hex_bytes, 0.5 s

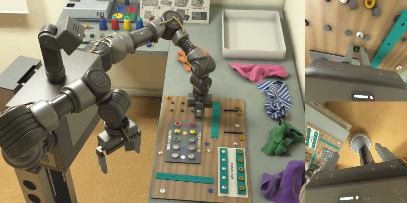R -122 996 878, 0 100 0, -77 0 -64, 110. L 175 1431 1516, 0 100 0, 99 0 -10, 19. Base. Camera 1452, -2 66 75, 100 3 0

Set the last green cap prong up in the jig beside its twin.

8008008008008008000007A57EE6B28007FF808DD0800800800
